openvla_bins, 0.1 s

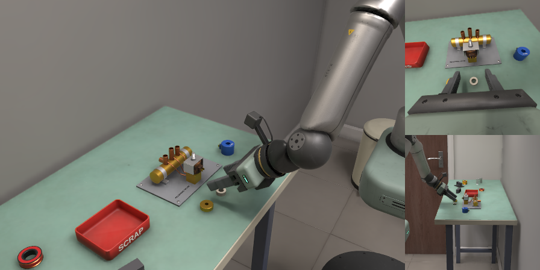R 42 91 842, -66 31 69, 55 -43 72, 57. Camera 560, 0 -86 -52

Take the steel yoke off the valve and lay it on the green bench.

123 118 126 128 128 127 145
